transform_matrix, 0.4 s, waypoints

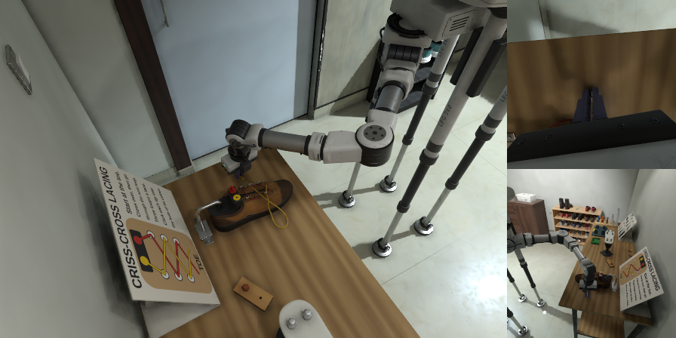R 793 -14 816, 4 -15 -99, -97 -23 0, 6. Camera 981 686 1734, -20 -59 -78, -92 39 -6
matrix: 0.225 -0.974 0.038 0.793 -0.961 -0.228 -0.154 -0.014 0.158 -0.002 -0.987 0.816; gripper: 0.006

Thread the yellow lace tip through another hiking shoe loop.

matrix: 0.224 -0.974 0.041 0.793 -0.962 -0.228 -0.152 -0.014 0.157 -0.005 -0.988 0.816; gripper: 0.024
